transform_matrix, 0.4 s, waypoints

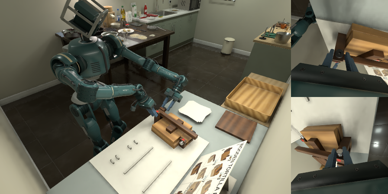R 534 -44 107, 49 18 -85, -85 31 -42, 21. L 572 52 108, -24 -66 -71, 94 -34 0, 36. Base. Camera 850 -778 824, -37 72 -59, 89 46 1
right matrix: -0.184 -0.853 0.488 0.534 -0.934 0.307 0.184 -0.044 -0.307 -0.421 -0.853 0.107; gripper: 0.021
left matrix: 0.244 0.940 -0.240 0.572 0.667 -0.342 -0.661 0.052 -0.704 0.001 -0.711 0.108; gripper: 0.036
base: 0.000 0.000 0.000

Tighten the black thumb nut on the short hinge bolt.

right matrix: -0.181 -0.853 0.489 0.534 -0.933 0.306 0.189 -0.043 -0.310 -0.422 -0.852 0.108; gripper: 0.011
left matrix: 0.288 0.941 -0.176 0.574 0.736 -0.335 -0.588 0.062 -0.613 0.040 -0.789 0.129
